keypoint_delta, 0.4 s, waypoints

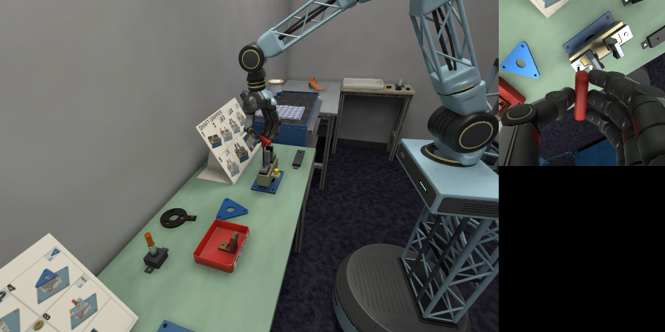R 34 394 838, 9 100 0, 83 -8 55, 12, tips 0 -19 176, 30 16 177, 0 16 177, -30 16 178. Camera 1511, -2 53 85, 100 4 0

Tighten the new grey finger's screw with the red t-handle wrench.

R505500509502499504488501468t500522490i500487495m500490496r500486494
